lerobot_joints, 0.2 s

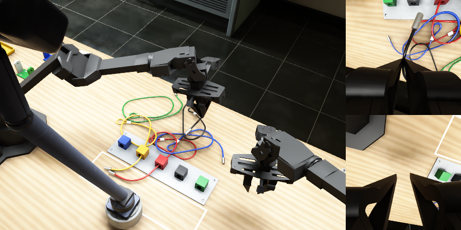R joints 57 -26 135 0 70 39, 174 -295 120, 0 1 -100, -30 95 1, 23. L joints 64 47 31 4 87 61, 316 -79 152, 4 -26 -96, 6 96 -26, 4. Camera -313 -285 893, 59 28 -75, 47 -88 3
{"right_j1.pos": 56.8, "right_j2.pos": -25.5, "right_j3.pos": 135.2, "right_j4.pos": 0.2, "right_j5.pos": 69.7, "right_j6.pos": 39.4, "right_grip.pos": 35, "left_j1.pos": 63.5, "left_j2.pos": 47.3, "left_j3.pos": 31.0, "left_j4.pos": 4.5, "left_j5.pos": 87.1, "left_j6.pos": 60.9, "left_grip.pos": 5}

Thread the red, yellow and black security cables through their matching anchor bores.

{"right_j1.pos": 56.8, "right_j2.pos": -25.5, "right_j3.pos": 135.2, "right_j4.pos": 0.2, "right_j5.pos": 69.7, "right_j6.pos": 39.4, "right_grip.pos": 35, "left_j1.pos": 64.5, "left_j2.pos": 48.2, "left_j3.pos": 34.4, "left_j4.pos": 4.4, "left_j5.pos": 84.4, "left_j6.pos": 61.8, "left_grip.pos": 0}
